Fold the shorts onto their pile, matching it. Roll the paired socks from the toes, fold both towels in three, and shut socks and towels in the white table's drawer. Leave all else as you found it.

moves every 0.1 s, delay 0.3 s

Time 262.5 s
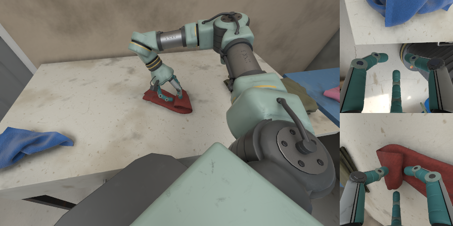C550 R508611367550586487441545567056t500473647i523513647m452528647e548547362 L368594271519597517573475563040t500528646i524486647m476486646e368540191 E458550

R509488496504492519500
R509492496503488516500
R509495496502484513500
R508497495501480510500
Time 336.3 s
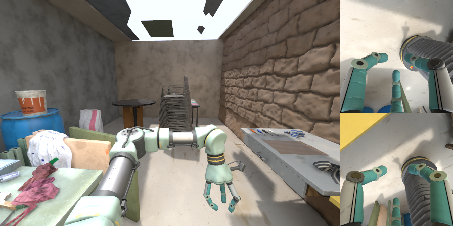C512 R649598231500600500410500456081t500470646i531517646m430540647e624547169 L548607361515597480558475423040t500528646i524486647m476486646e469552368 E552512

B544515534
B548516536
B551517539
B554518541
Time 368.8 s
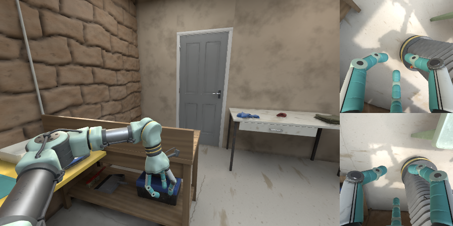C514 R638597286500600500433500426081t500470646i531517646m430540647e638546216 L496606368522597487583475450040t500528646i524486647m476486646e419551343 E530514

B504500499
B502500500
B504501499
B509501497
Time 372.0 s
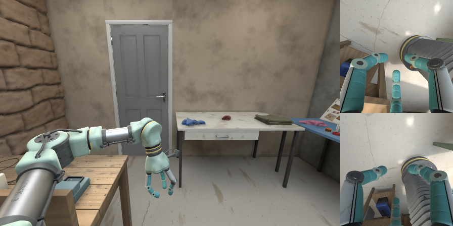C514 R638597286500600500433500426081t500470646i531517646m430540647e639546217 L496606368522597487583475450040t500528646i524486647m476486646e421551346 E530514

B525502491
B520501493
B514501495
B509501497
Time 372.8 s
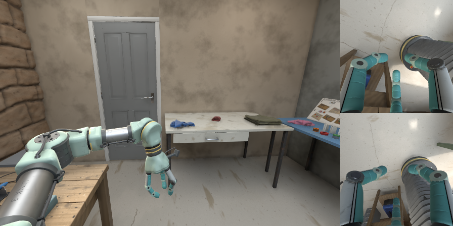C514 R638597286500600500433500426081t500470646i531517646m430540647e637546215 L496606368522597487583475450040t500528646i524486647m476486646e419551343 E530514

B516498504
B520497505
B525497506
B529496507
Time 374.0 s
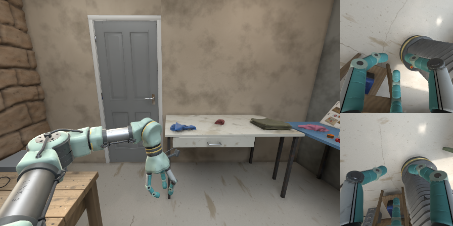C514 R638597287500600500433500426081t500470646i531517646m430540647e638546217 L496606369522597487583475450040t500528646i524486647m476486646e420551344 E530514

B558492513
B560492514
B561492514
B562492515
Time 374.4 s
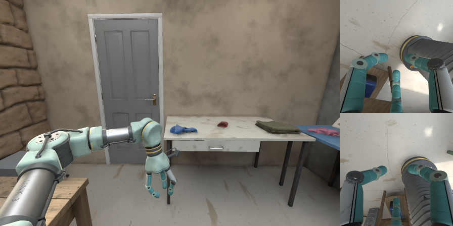C514 R638597287500600500433500426081t500470646i531517646m430540647e640546220 L496606369522597487583475450040t500528646i524486647m476486646e421551346 E530514

B562492515
B562492515
B562492514
B562492514
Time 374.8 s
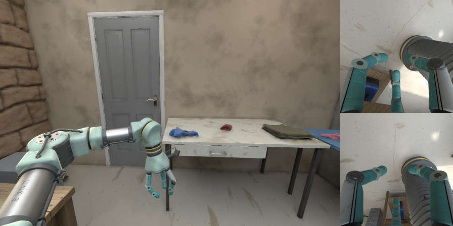C514 R638597286500600500433500426081t500470646i531517646m430540647e640546220 L496606369522597487583475450040t500528646i524486647m476486646e421551346 E530514

B562492514
B561492514
B559492514
B556492513
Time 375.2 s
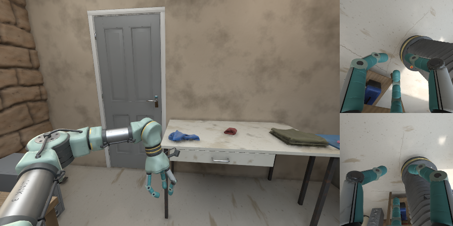C514 R638597286500600500433500426081t500470646i531517646m430540647e640546219 L496606368522597487583475450040t500528646i524486647m476486646e421551346 E530514

B554493512
B552493512
B549494512
B546494511
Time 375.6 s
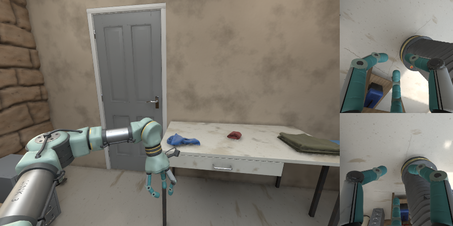C514 R638597286500600500433500426081t500470646i531517646m430540647e639546218 L496606368522597487583475450040t500528646i524486647m476486646e421551345 E530514

B543494509
B539494509
B535495508
B531496507
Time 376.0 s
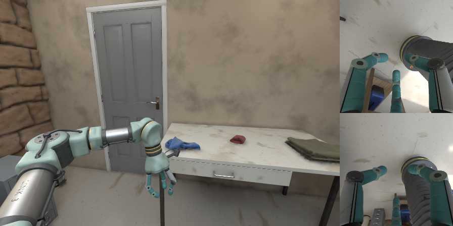C514 R638597286500600500433500426081t500470646i531517646m430540647e637546216 L496606368522597487583475450040t500528646i524486647m476486646e419551344 E530514

B527497506
B522497506
B518497504
B513498503
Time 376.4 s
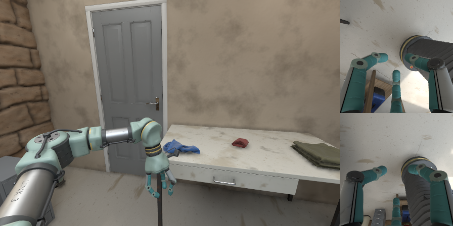C514 R638597286500600500433500426081t500470646i531517646m430540647e638546217 L496606368522597487583475450040t500528646i524486647m476486646e420551344 E530514

B508499502
hold
hold
hold
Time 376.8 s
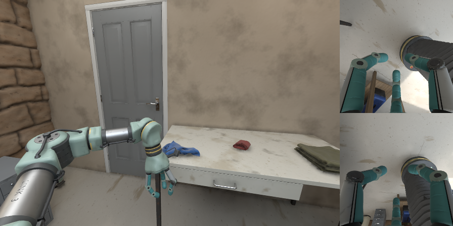C514 R638597286500600500433500426081t500470646i531517646m430540647e637546216 L495606368522597487583475450040t500528646i524486647m476486646e419551343 E530514

hold
hold
E498501
E484513
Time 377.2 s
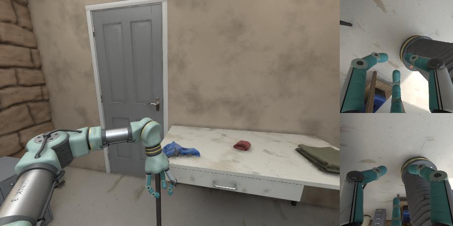C514 R638597286500600500433500426081t500470646i531517646m430540647e638546216 L496606368522597487583475450040t500528646i524486647m476486646e420551344 E530514

E457535
E430557
E417568
E428559
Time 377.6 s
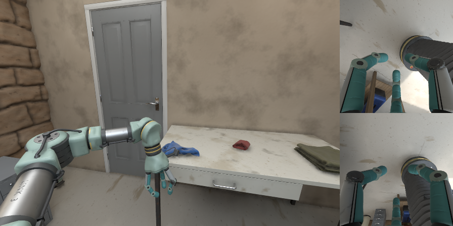C515 R636596290500600500435500424081t500470646i531517646m430540647e638546220 L492606368522597488584475452040t500528646i524486647m476486646e417551341 E528515

hold
hold
hold
hold
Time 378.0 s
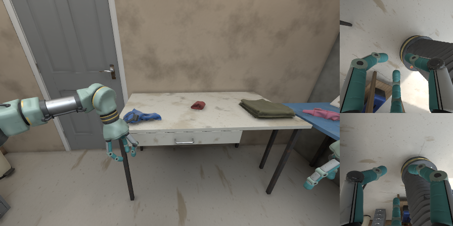C529 R612591329500600500461500408081t500470646i531517646m430540647e635541262 L451601359525597495595475480040t500528646i524486647m476486646e387546311 E511530

hold
hold
hold
B501499501
B506493505
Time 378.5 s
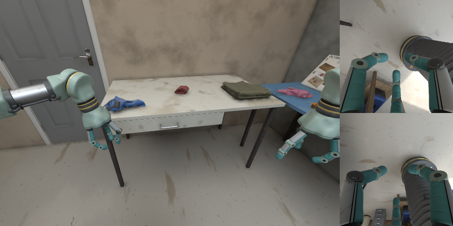C532 R607591334500600500465500406081t500470646i531517646m430540647e633540269 L445600357525597496595475485040t500528646i524486647m476486646e383545306 E508532

B513483511
B521472517
B527463523
B534456527
L501498499 B538451531
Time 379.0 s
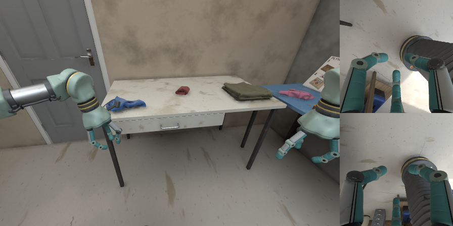C531 R608590334501600500465500406081t500470646i531518646m430540647e635540270 L445600358526597496595474484040t500528646i524486647m476486646e385545307 E508532

B541448534
B542447535
B541448534
B539450532
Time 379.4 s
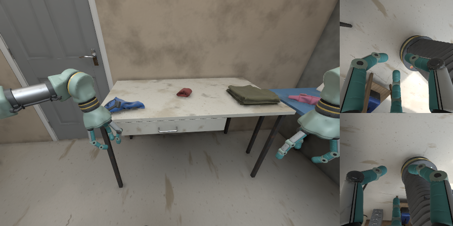C532 R607591334500600500465500406081t500470646i531517646m430540647e636540273 L445600357525597496595475484040t500528646i524486647m476486646e386545306 E508532

B535455529
B529462524
B522470519
B515480513
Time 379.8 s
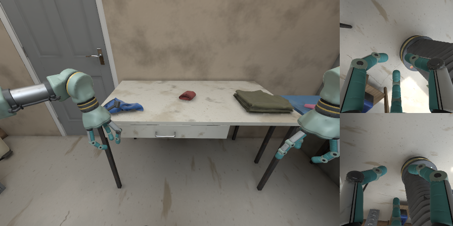C532 R607591334500600500465500406081t500470646i531517646m430540647e635540271 L445600357525597496596475485040t500528646i524486647m476486646e384545306 E508532

B508490506
hold
hold
hold
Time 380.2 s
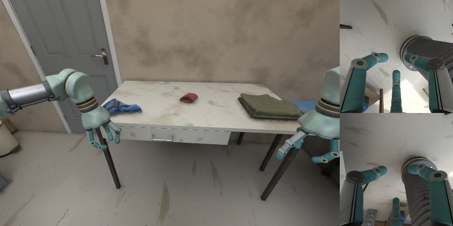C532 R606591333500600500465500406081t500470646i531517646m430540647e632540268 L444600356525597496596475485040t500528646i524486647m476486646e382545305 E508532

hold
hold
hold
hold
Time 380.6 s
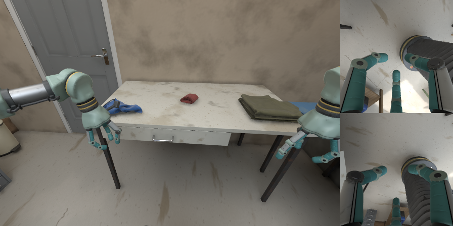C532 R607590334500600500465500406081t500470646i531517646m430540647e634540269 L445600357525597496595474484040t500528646i524486647m476486646e384545306 E508532

hold
L503500502502503501500t500502500i502499500m498499500
L508502506503506502500
L514504510505510504500
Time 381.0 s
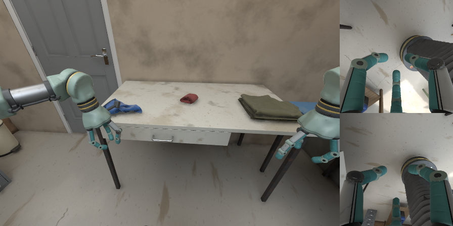C532 R607591334500600500465500406081t500470646i531517646m430540647e633540269 L445600357525597496595475485040t500528646i524486647m476486646e383545306 E508532

L517505513506512505500
L520506515508515506500
L521507517509516507500
L523509519510518507500
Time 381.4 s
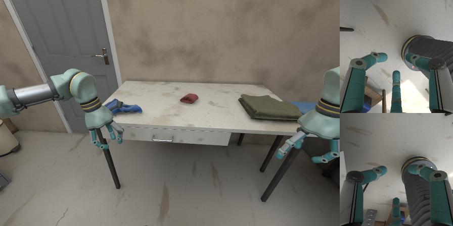C532 R607591334500600500465500406081t500470646i531517646m430540647e633540269 L447601359523597497595477478044t500530646i526485647m475485646e387544309 E508532

L525510520510519508500
L526511522510520508500
L527512522511521508500
L527513523511522508500
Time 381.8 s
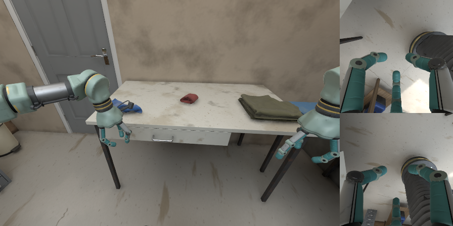C532 R607591334500600500465500406081t500470646i531517646m430540647e633540269 L454604365516599503591487460044t500530646i526485647m474485646e394543315 E508532

L527513523512522509500
L526513523511521509500
L525514522511521508500
L523514521511520508500
